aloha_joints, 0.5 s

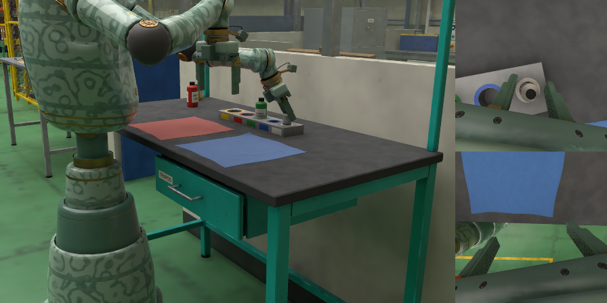R joints 58 53 -53 123 127 -136 68, 385 -248 1059, 1 0 -100, 70 -71 1, 110. L joints 60 -3 -56 46 44 -82 73, 644 42 923, 47 5 -88, 11 -99 0, 45. Torso joints 414. Base. Camera 297 -1559 1242, 8 96 -26, 100 -9 0
[1.052, -0.059, -0.972, 0.802, 0.775, -1.429, 1.279, 0.41, 1.020, 0.921, -0.918, 2.146, 2.219, -2.382, 1.179, 1.00, 0.414, 0.000, 0.000, 0.000]

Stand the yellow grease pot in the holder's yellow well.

[1.017, 0.129, -0.877, 1.243, 0.957, -1.831, 1.465, 0.46, 1.024, 0.921, -0.920, 2.147, 2.222, -2.383, 1.182, 1.00, 0.413, 0.000, 0.000, 0.000]
